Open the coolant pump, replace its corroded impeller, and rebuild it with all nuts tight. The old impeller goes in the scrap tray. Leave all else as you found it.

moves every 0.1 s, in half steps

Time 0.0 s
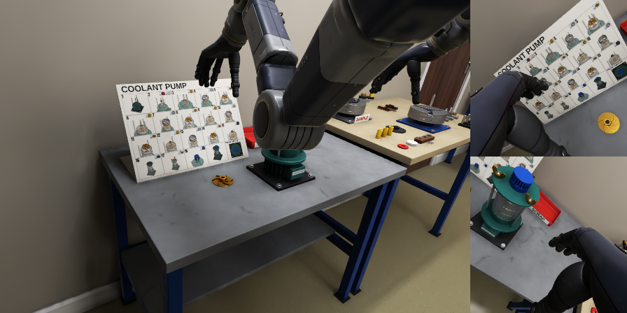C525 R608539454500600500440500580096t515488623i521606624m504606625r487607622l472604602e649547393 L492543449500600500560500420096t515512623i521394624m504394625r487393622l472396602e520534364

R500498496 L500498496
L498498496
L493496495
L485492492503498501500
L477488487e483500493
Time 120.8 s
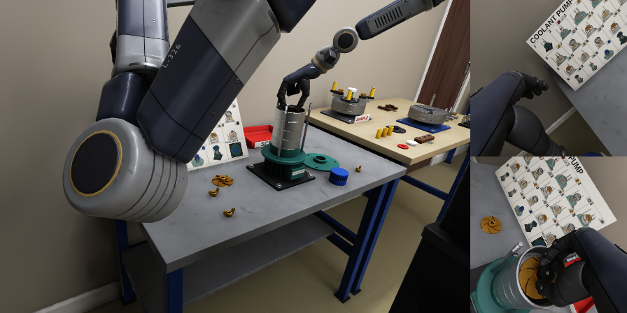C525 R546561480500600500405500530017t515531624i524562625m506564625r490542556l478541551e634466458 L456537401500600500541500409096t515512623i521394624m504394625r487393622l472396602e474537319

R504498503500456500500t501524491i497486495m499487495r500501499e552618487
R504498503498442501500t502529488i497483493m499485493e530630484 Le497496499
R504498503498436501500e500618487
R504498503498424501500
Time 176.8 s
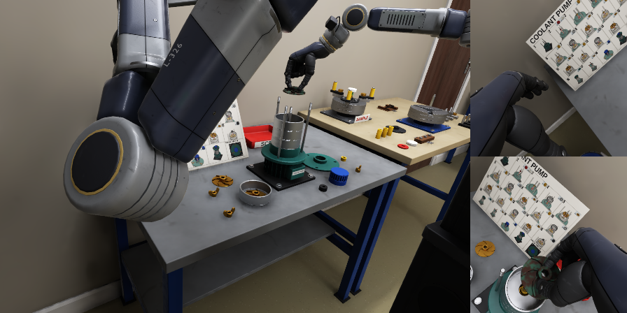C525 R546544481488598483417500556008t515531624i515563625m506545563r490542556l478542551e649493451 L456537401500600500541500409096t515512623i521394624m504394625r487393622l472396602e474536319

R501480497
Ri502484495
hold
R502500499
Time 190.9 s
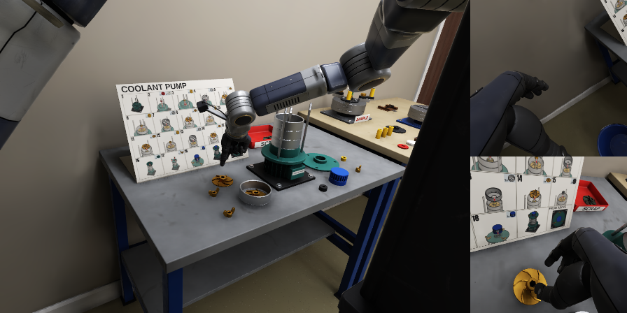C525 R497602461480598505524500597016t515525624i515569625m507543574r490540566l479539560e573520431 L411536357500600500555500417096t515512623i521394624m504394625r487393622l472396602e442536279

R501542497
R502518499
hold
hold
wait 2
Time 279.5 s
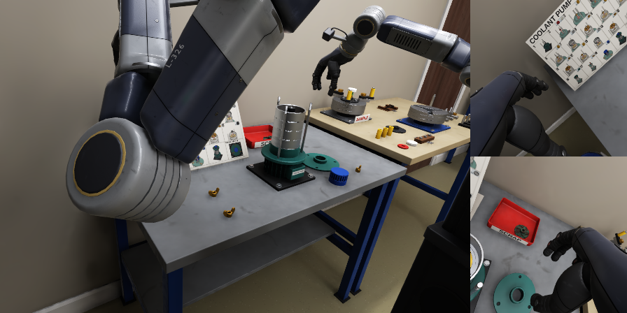C525 R575549499500600500467500594059t515510624i524583625m507584625r490540566l479540559e652516438 L456537401500600500541500409096t515512623i521394624m504394625r487393622l472396602e474537319

R555570532500488500500e525522460
R541584522500488500500e511526465
R528594515502488499500e502528470
R516598510503488501500e494530476
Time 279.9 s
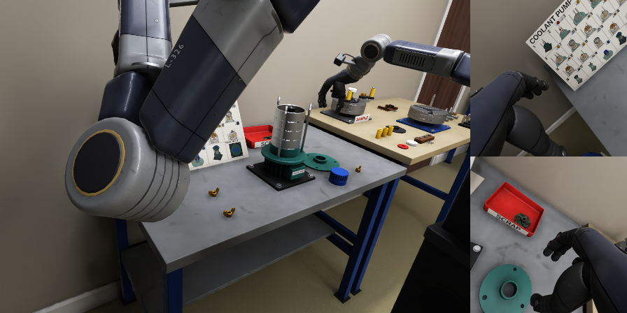C525 R585568505500600500458500591059t515510624i524583625m507584625r490540566l479540559e656521430 L456536401500600500541500409096t515512623i521394624m504394625r487393622l472396602e474537319

R509598504501488502500e490528480
R505598502500486500500e485526488
R504598500502486499500e481524494
R501600497502488499500e479522498
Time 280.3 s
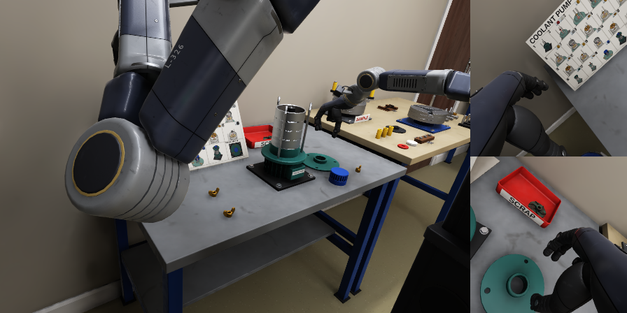C525 R586590507500600500449500586059t515510624i524583625m507584625r490540566l479540559e653527427 L456537401500600500541500409096t515512623i521394624m504394625r487393622l472396602e474537319

R501588497500490500500e477516503
R502560499500492500500e482510505
R499532498e490506503
Re496502502
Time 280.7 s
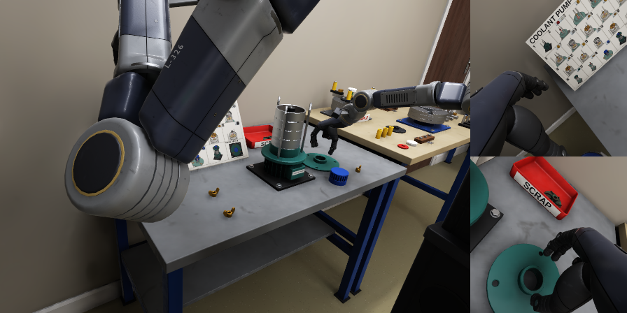C525 R586604506500600500444500583059t515510624i524583625m507584625r490540566l479540559e649529428 L456537401500600500541500409096t515512623i521394624m504394625r487393622l472396602e474537319

R501500497
R502498499
hold
R500508500
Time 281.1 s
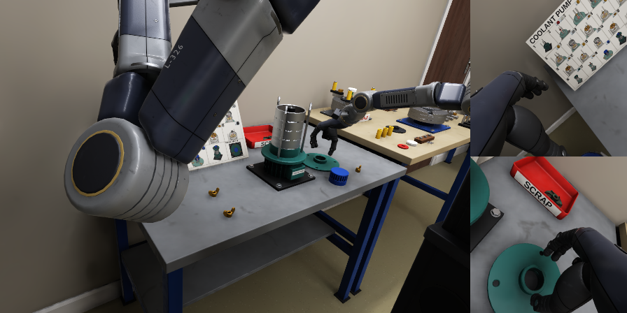C525 R586605507500600500444500583059t515510624i524583625m507584625r490540566l479540559e649529428 L456536401500600500541500409096t515512623i521394624m504394625r487393622l472396602e474537319

R502530499
R504544498501498502500
R504542498
R502528499
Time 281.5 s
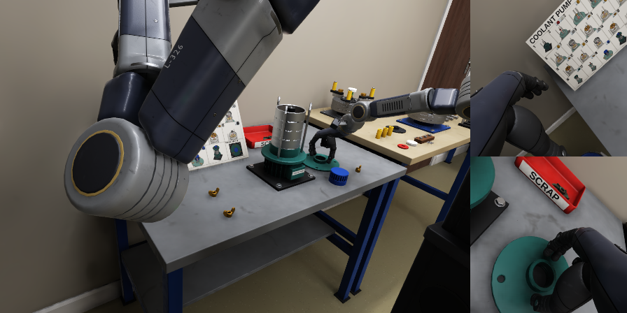C525 R587613507500600500443500582059t515510624i524583625m507584625r490540566l479540559e646531428 L456537401500600500541500409096t515512623i521394624m504394625r487393622l472396602e474537319

R500512500
R501502497
hold
Rt500508500i500493500m499494500
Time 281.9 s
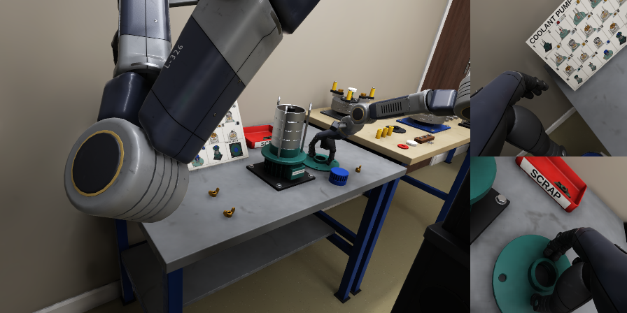C525 R587614507499600500443499582058t515510624i524583625m507583625r490540566l479540559e645532428 L456537401500600500541500409096t515512623i521394624m504394625r487393622l472396602e474537319

Rt500514500i500488500m499488500
Ri500488500m500488500
Rt500504500i499499500m501500500
Rt502526494i498489498m500491497r500500498l500500499
Rt505546482i497478494m499481492r500500497l500500497
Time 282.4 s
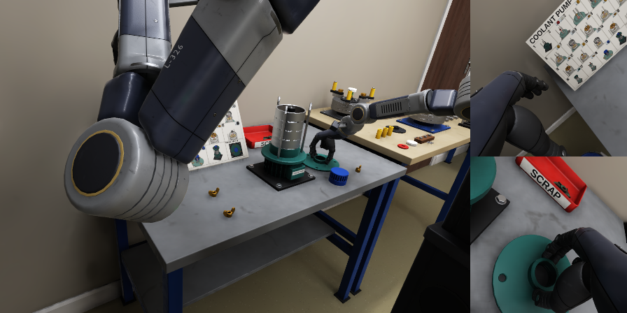C525 R587614507500600500443500582044t515517624i524576626m507576625r490540566l479540559e645532428 L456537401500600500541500409096t515512623i521394624m504394625r487393622l472396602e474537319

Rt507553475i497472491m499476490r500500497
Rt506551476r500500497l501500498
R500498500t507554473i496468489m499472489r500500497l501501498
Rr500500497l501501498
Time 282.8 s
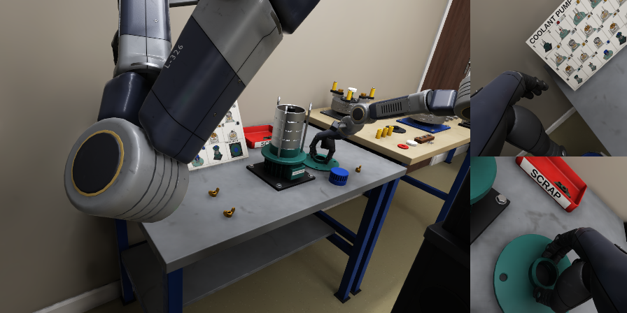C525 R587614507499600500443499582041t515520624i524576625m505576625r490540562l479540556e645532428 L456536401500600500541500409096t515512623i521394624m504394625r487393622l472396602e474537319

Rr500500497l500500498
Rt506552474i498469490r500501497l500500498
Rt506550476i498471491m502475490l500500498
R501476497t505549477i498471491m502475491r500501498l500501498
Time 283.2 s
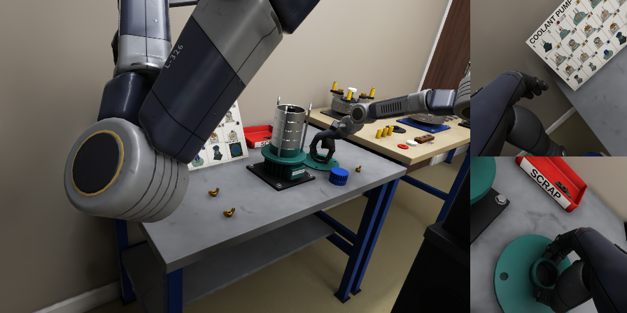C525 R587614507500600500443500582041t515519624i523576625m504576625r490541558l479541553e645532429 L456537401500600500541500409096t515512623i521394624m504394625r487393622l472396602e474537319

R501446497t505548479i498472492m501476492r500501498
R500418500t505547479i498473492l500501499e530476501
R501400497t505545481i497474492m500476491r499501499e534468505
R501394497t505543483i496475493m500477492r499501499e532468506
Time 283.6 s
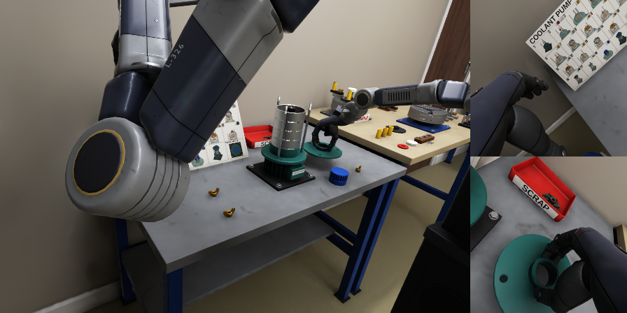C525 R587599507500600501443499582041t514520624i526575625m506576625r490542557l478542551e651527428 L456536401500600500541500409096t515512623i521394624m504394625r487393622l472396602e474537319

R501394497t505542483i496476493m500478492r500502499e527468509
R499394498t505541485i496477494e524466512
R496396497m499479493e522462516
R495398494500502500500e518460518
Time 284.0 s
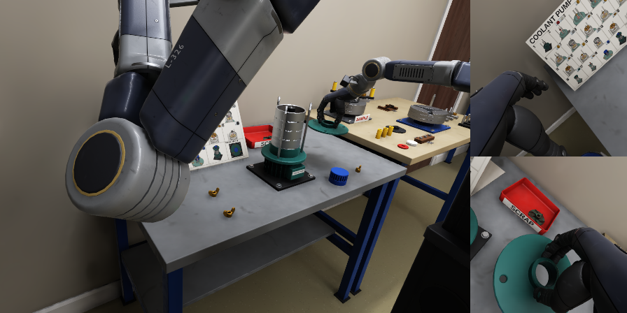C525 R587576507500600501444499583042t514519624i525575625m506576625r490543556l478542551e657520429 L456537401500600500541500409096t515512623i521394624m504394625r487393622l472396602e474537319

R490396489e513460520
R481398485t505543483i497476493m500478492e508462525
R472402481t506544482i497475493e502460530
R459416472t506546481i497474493m500477491e492464533
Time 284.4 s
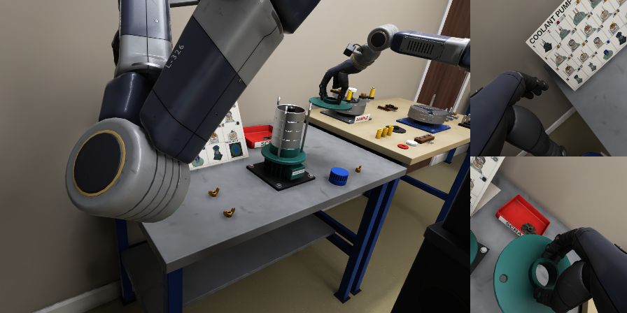C525 R583555504500600501444499583042t514519624i525575625m506576625r490543556l478542551e660512434 L456537401500600500541500409096t515512623i521394624m504394625r487393622l472396602e474537319

R442430462t506547480m500476491e483470536
R428456452t506546480e471486535
R419480447t506546481e460500536
R415494445e451506536
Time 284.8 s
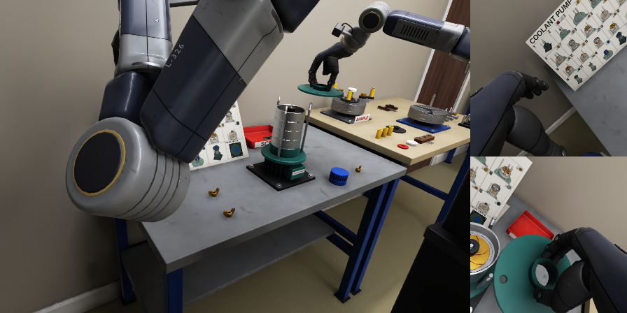C525 R570545496500600501444499583041t514519624i525575626m506576625r490543556l478542551e654508441 L456536401500600500541500409096t515512623i521394624m504394625r487393622l472396602e474537319

R414498443t506545482i496475493m499477492e445504537
R414502443t506544482i496476493m499478492e441502537
R420506445e436508533
R444514461e455512518
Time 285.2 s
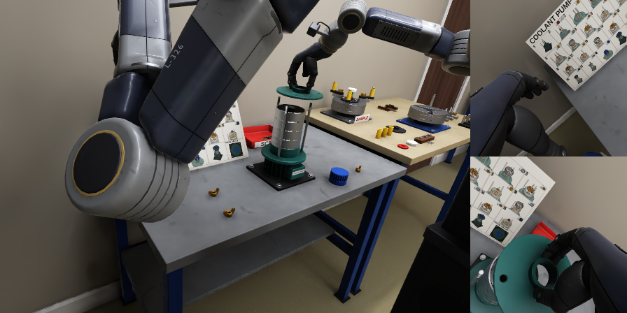C525 R549546482500600501444499583042t514519624i524575625m506576625r490543556l478542551e641510449 L456537401500600500541500409096t515512623i521394624m504394625r487393622l472396602e474537319

R475520482e479512504
R497514495t506545482i497475493m500477492e495508498
R504504498e499504498
hold
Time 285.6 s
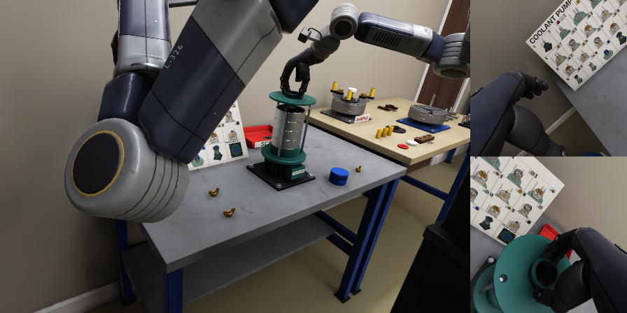C525 R546549480500600501444499583041t515519624i525575625m506576625r490543556l478542551e638512449 L456537401500600500541500409096t515512623i521394624m504394625r487393622l472396602e474537319

hold
R502500499500504500500
R502504499500508500500t506544482m499478492
R501510497
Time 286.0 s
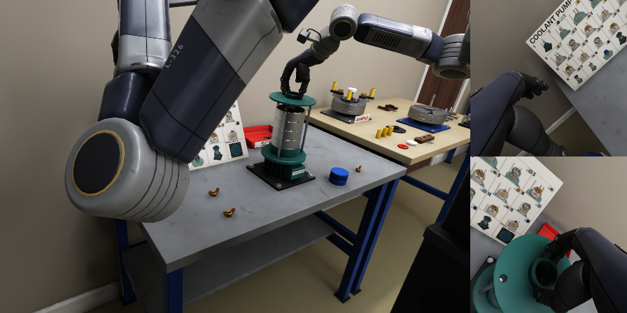C525 R546550480500600500447500585041t515519624i525575625m506576625r490543556l478542551e638512449 L456537401500600500541500409096t515512623i521394624m504394625r487393622l472396602e474537319

R501514497
R504518498
R504524498
R502530499
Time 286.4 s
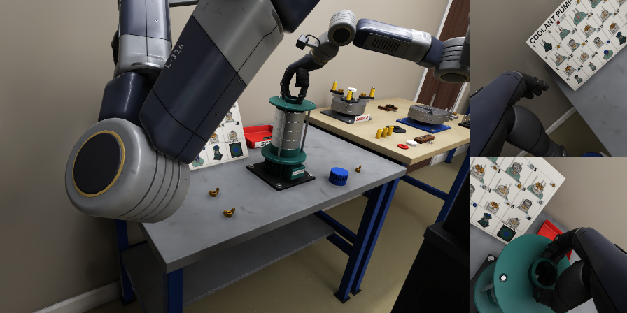C525 R546554480500600500447500585041t515519624i525575625m506576625r490543556l478542551e638515448 L456536401500600500541500409096t515512623i521394624m504394625r487393622l472396602e474537319

R500518500501500502500
Re502500499
hold
R502500499
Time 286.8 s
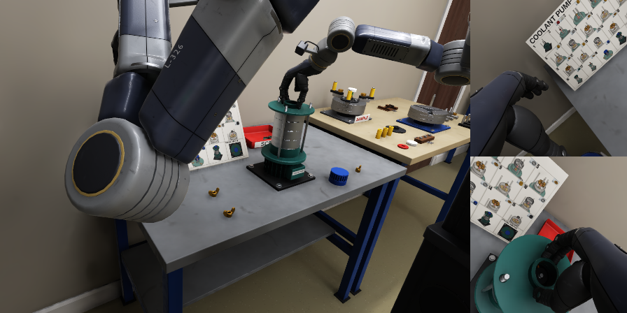C525 R546557480499600501447499585041t515519624i525575625m506576625r490543556l478542551e638515447 L456537401500600500541500409096t515512623i521394624m504394625r487393622l472396602e474537319

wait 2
R502496499
Rt504535489i497481496m500483495
Rt501512498i499494499m500494499
Rt500499500i500501500m500501500
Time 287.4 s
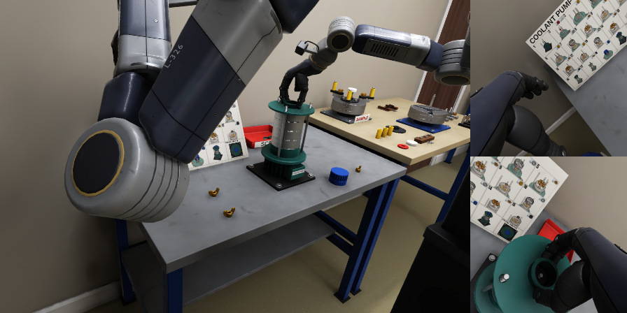C525 R546557480499600500447499585043t515518624i525576626m506576625r490543556l478542551e638515447 L456537401500600500541500409096t515512623i521394624m504394625r487393622l472396602e474537319

Rt500498500i500502500m500502500
Rt500498500i500503500m500503500
R501498497t500497500i500504500m500504500
Rt500490500i500509500m500509500r500498504l501498502
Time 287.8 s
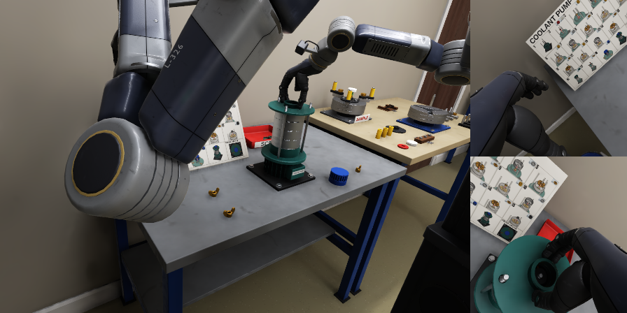C525 R546556480499600501447499585052t515514624i525580626m506581625r490543556l478542551e638515447 L456537401500600500541500409096t515512623i521394624m504394625r487393622l472396602e474537319

Rt500493500i499505500m500506500r500499503l501497503
Rt500497500m500501500r500498506l500498505
Rt500501500r500499504
Rm500499500r500500504l500500503
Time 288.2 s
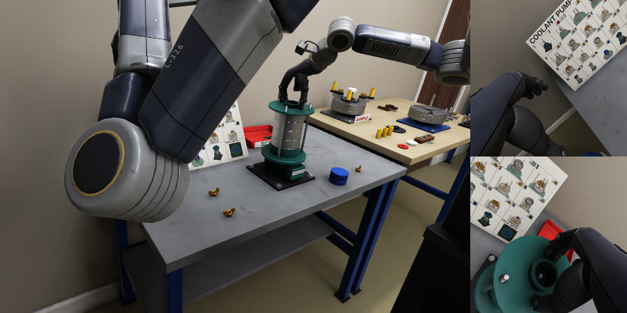C525 R546557480499600501447499585061t515509625i524584626m506584626r490541562l478539556e638515447 L456537401500600500541500409096t515512623i521394624m504394625r487393622l472396602e474537319

Rt500501500r500500502
Rr500500502l501500502
Rr500500502
Rl500500502
R502494499t500499500i500501500m500501500r500499501
R501468497
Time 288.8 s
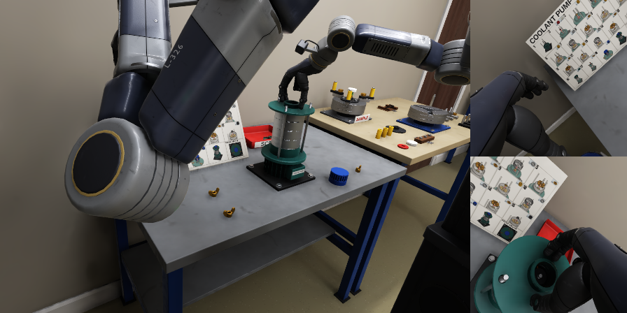C525 R546555480499600501447499585061t515509625i524585626m506584625r490540566l479539560e638515447 L456537401500600500541500409096t515512623i521394624m504394625r487393622l472396602e474537319

R495444491t500504500i500496500m500495500
R478452462500496500500t500512500i500489500m500488500e476476524
R457470430499492498500i500489500m500488500e458486524
R444486414499492498500t500511500i500488500m500489500e441498521
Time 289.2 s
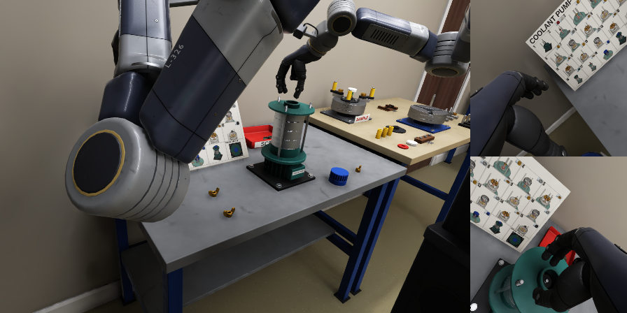C525 R541547473499600501445499583042t515518625i524575626m506574626r490540566l478539560e633511452 L456536401500600500541500409096t515512623i521394624m504394625r487393622l472396602e474537319

R443496410500494500500t500503500i500494500m500494500e434506516
R443502410500494500500t500503500i500495500e429508514
R443502410498492501500t500500499e422506511
R444506409498492501500t501510498i499494498m500495498r500500499l500500499e420506505
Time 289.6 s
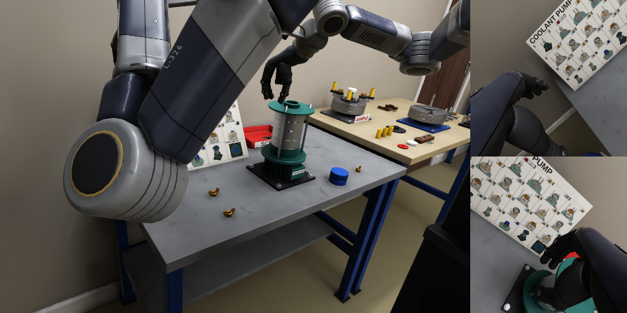C525 R526547451499600500440500580029t515523624i524567626m506568625r490540566l478539560e618513455 L456537401500600500541500409096t515512623i521394624m504394625r487393622l472396602e474537319

R445512411500492500500t500503500i500500499m500499500r500500501l501500500
R446522413500492500500t501507499i499497499m500497499r499500500l500500499
R447532415500492500500t500498501i500503501m500502501r500500501l500500501
R450544420500492500500e430516478
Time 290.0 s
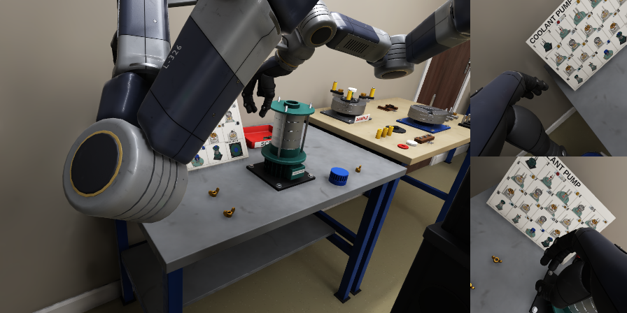C525 R513553432500600500435500576023t515528624i523566625m506566625r490540566l478539560e600516452 L456537401500600500541500409096t515512623i521394624m504394625r487393622l472396602e474537319

R454556429500492500500e440518475
R462570439498492501500e456526471
R469584448498494501500e471530470
R479592464498494501500e485530472
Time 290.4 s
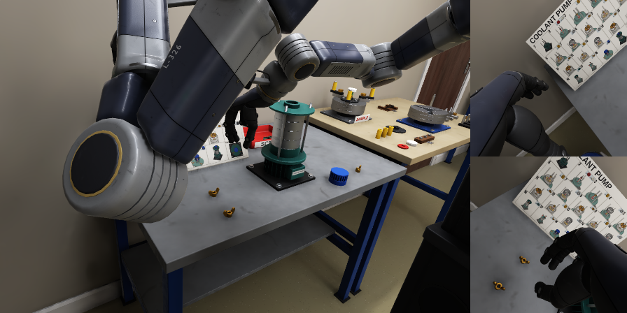C525 R505570419500600499431501573026t515526624i524568625m506567625r491540566l478539560e589521446 L456537401500600500541500409096t515512623i521394624m504394625r487393622l472396602e474537319

R487598475500492500500e498532474
R494602485501492502500e506532477
R499604494499492503500e511530478
R502604499498492501500e511528478
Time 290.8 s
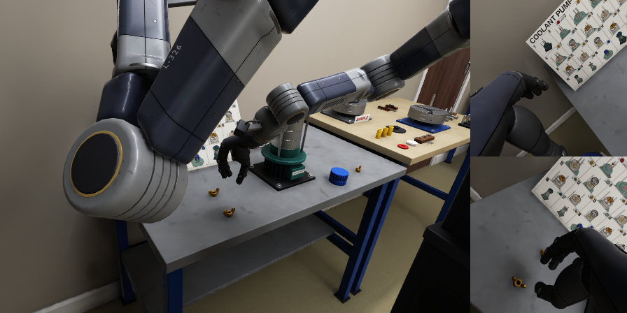C525 R503590416500600499427501569026t515526624i524568625m506567625r491540566l478539560e589528441 L456537401500600500541500409096t515512623i521394624m504394625r487393622l472396602e474537319

R503598501500494500500e506524477
R502572499501496502500e502518483
R502542499499496503500e502510490
R503518501
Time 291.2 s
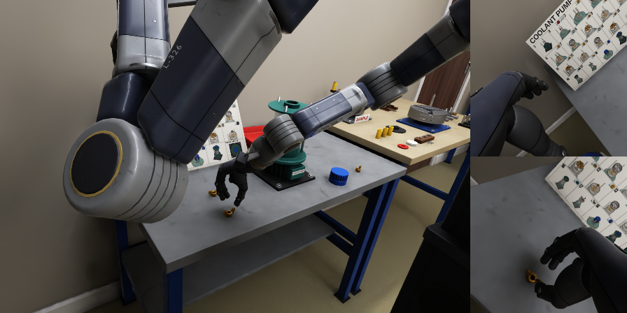C525 R503607416500600499424501565026t515526624i524568625m506567625r491540566l478539560e589532437 L456537401500600500541500409096t515512623i521394624m504394625r487393622l472396602e474537319

hold
hold
hold
hold
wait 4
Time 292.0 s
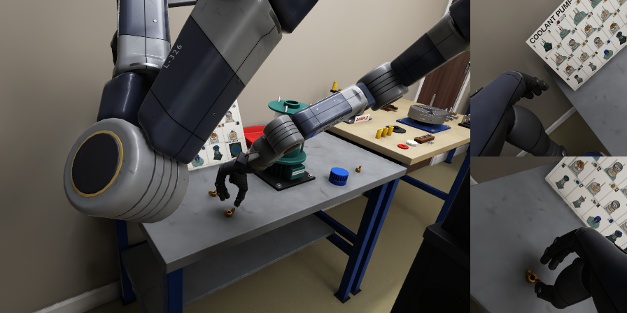C525 R503607417500600499424501566026t515526624i524568625m506567625r491540566l478539560e590532437 L456537401500600500541500409096t515512623i521394624m504394625r487393622l472396602e474537319

R502522499502514499500
R499546498502526499500
R501548497502520499500
R502536499
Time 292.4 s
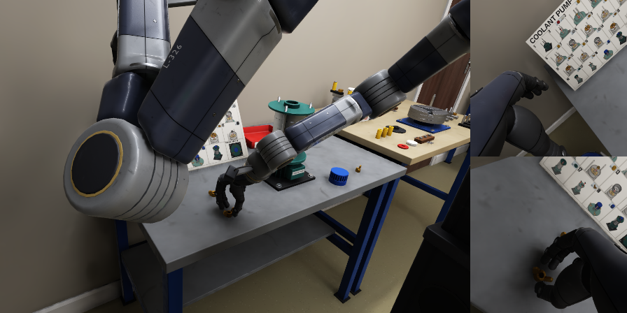C525 R503615417501600500434501575026t515526624i524568625m506567625r491540566l478539560e587535431 L456537401500600500541500409096t515512623i521394624m504394625r487393622l472396602e474537319

R504520500
hold
hold
R502498499t500505500i500496500m500495500
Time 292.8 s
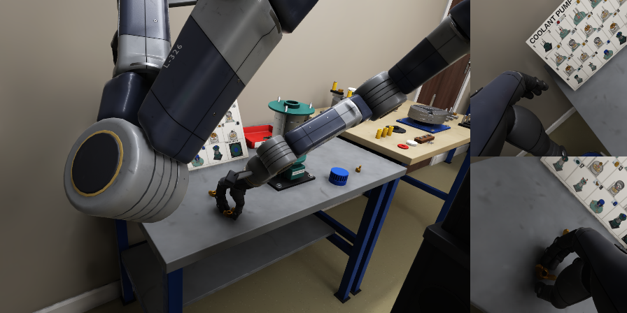C525 R503617417501600500434501575026t515526624i524568625m506567625r491540566l478539560e586536430 L456537401500600500541500409096t515512623i521394624m504394625r487393622l472396602e474537319

Rt500506500i500495500
Ri500495500m500494500
Rt500505500i500495500m500494500
Rt500504500i500495500m500494500
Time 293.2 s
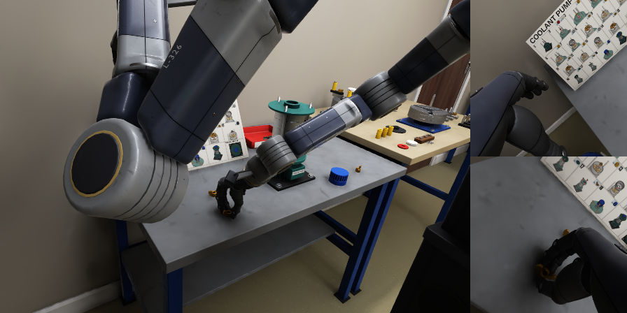C525 R503617417501600500434501575012t515533625i524561626m506559626r491540566l478539560e586536430 L456537401500600500541500409096t515512623i521394624m504394625r487393622l472396602e474537319

Rt500505500i500495500m500494500
Rt500502499i500499499m500499499l500500499
Rt500508497i499496498m500497497r500500499
Rt501515494i499494497m500494496r500500497l501500497
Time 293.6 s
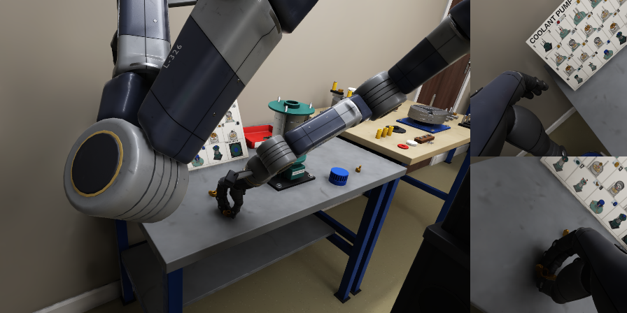C525 R503617417501600500434501575010t515534624i524560625m506558625r491540566l478539559e586536430 L456537401500600500541500409096t515512623i521394624m504394625r487393622l472396602e474537319

Rt502518494i499492498m500492497
Ri498491497r500500497l501501497
Rt501515495r500500497l501500497
Rm499493496l500500498
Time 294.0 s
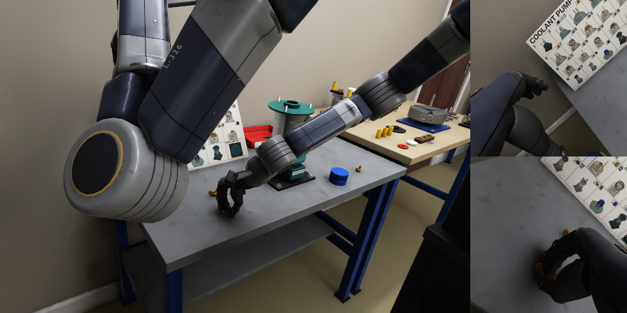C525 R503617417501600500434501575008t516536624i524560625m506557625r491540562l479539555e586536430 L456537401500600500541500409096t515512623i521394624m504394625r487393622l472396602e474537319

Rr499500497l500500498
hold
R502494499m500494497r500501497l500501498e496494506
R502468499e499488516
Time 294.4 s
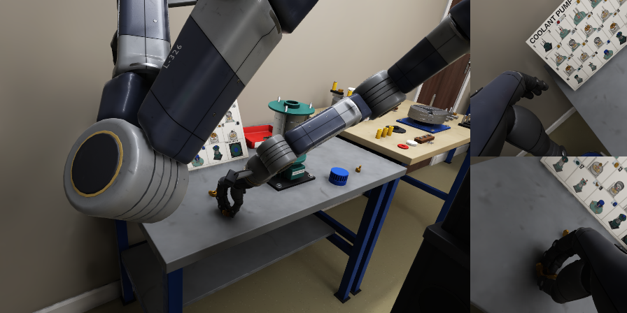C525 R503616417501600500434501575008t515536624i524560625m506557625r490540558l479540553e586536430 L456537401500600500541500409096t515512623i521394624m504394625r487393622l472396602e474537319

R502436499e507486523
R502412499r500501498l500501498e507480528
R502398499500502500500e504476529
R502392499e499474528
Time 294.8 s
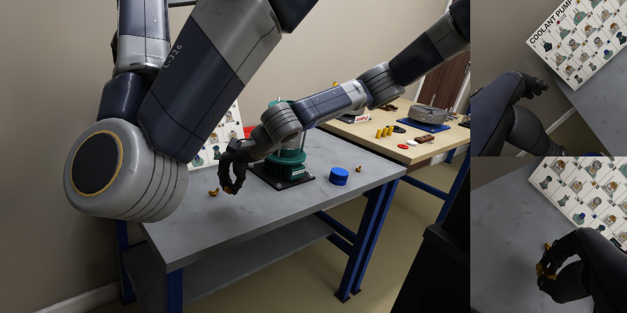C525 R503596417500600500434500575008t515536624i524560625m506557625r491541556l478541551e588532436 L456537401500600500541500409096t515512623i521394624m504394625r487393622l472396602e474537319

R503392501i499490497r499502499l500501500e493472526
R506392504500502500500e494470528
R512394510e496468527
R522398520e506468529
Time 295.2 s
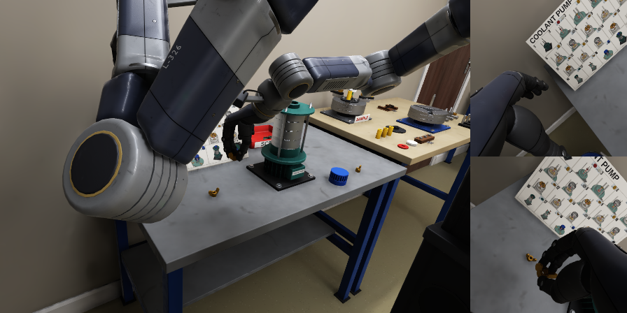C525 R504572418500600500435500576007t515536624i525560626m506557625r490543556l478542551e587525442 L456537401500600500541500409096t515512623i521394624m504394625r487393622l472396602e474537319

R532402531499502498500e516468532
R543412543e533470533
R551424555e550474532
R560440564500502500500e567478531
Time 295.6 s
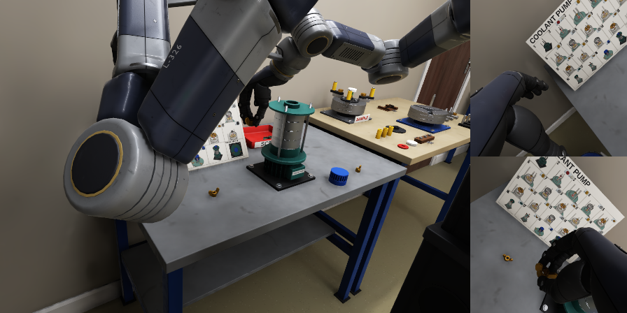C525 R514554429500600499436501577007t515536624i525560626m506557625r490543556l478542551e595519449 L456537401500600500541500409096t515512623i521394624m504394625r487393622l472396602e474537319

R565454570e579480527
R570466574e590484517
R572476575502502499500e596488507
R573486577e597490497
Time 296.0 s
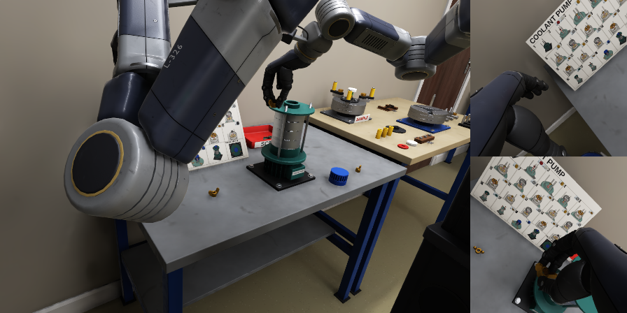C525 R529548446500600500437500578007t515536624i525560626m506557625r490543556l478542551e614516453 L456537401500600500541500409096t515512623i521394624m504394625r487393622l472396602e474537319

R573492577t502515495i497490496m500494498e600490489
R574496579500502500500e596490482
R573498580e591490476
R572498578e582488471
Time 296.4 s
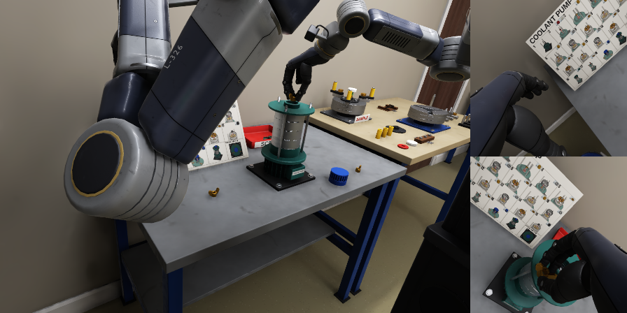C525 R545547463500600500437500578008t515536624i524560625m506556625r490543556l478542551e636514449 L456537401500600500541500409096t515512623i521394624m504394625r487393622l472396602e474537319

R572498578500502500500e574488469
R573502577e564490467
R569504573502502499500e554492470
R548512550e534496478
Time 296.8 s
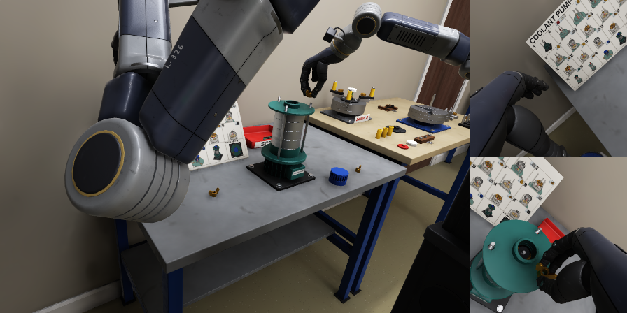C525 R560548480501600500439500579008t515536624i524560625m506556625r490543556l478542551e651511442 L456537401500600500541500409096t515512623i521394624m504394625r487393622l472396602e474537319

R524518524
R508512507
R502504499
hold
